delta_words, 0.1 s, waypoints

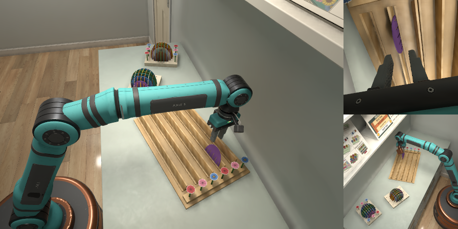R 191 658 531, -11 99 -5, -86 -12 -50, 29. Base. Camera 792, 1 71 70, 100 -2 0

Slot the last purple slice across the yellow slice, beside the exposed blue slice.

R right 6 down 19 near 11 cw 1 B500499500
